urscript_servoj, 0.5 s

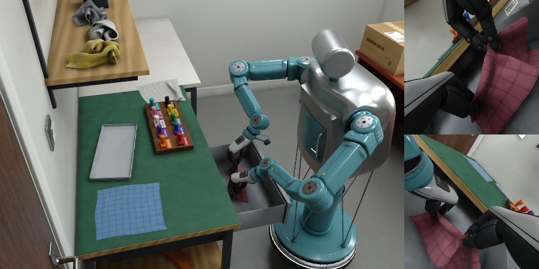R joints 97 26 -115 121 -147 76 -74, 466 -67 764, 0 0 -100, 100 9 0, 0, tips 15 39 126, 20 53 126, 3 48 126. L joints 73 30 -102 107 9 -58 82, 498 39 692, 14 -6 -99, -91 39 -15, 0, tips 15 -37 125, 21 -51 126, 4 -50 127. Torso joints 208. Base. Camera 933 1130 1901, -20 -77 -61, -97 24 1
servoj([1.6912, 0.4538, -2.0021, 2.1059, -2.5694, 1.3351, -1.2960]) # right
rq_move(255) # right
set_thumb([0.015, 0.039, 0.126]) # right
set_index([0.020, 0.053, 0.126]) # right
set_middle([0.003, 0.048, 0.126]) # right
servoj([1.2681, 0.5186, -1.7760, 1.8595, 0.1536, -1.0165, 1.4229]) # left
rq_move(255) # left
set_thumb([0.015, -0.037, 0.125]) # left
set_index([0.021, -0.051, 0.126]) # left
set_middle([0.004, -0.050, 0.127]) # left
set_torso([0.208])
set_base([0.000, 0.000, 0.0000])

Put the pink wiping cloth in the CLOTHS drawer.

servoj([1.6958, 0.4550, -1.9988, 2.1102, -2.5634, 1.3379, -1.2976]) # right
rq_move(254) # right
set_thumb([0.017, 0.060, 0.118]) # right
set_index([0.020, 0.041, 0.121]) # right
set_middle([0.004, 0.042, 0.123]) # right
servoj([1.3207, 0.5439, -1.7633, 1.9515, 0.2636, -1.1136, 1.4190]) # left
set_thumb([0.017, -0.056, 0.118]) # left
set_index([0.020, -0.038, 0.121]) # left
set_middle([0.005, -0.041, 0.123]) # left
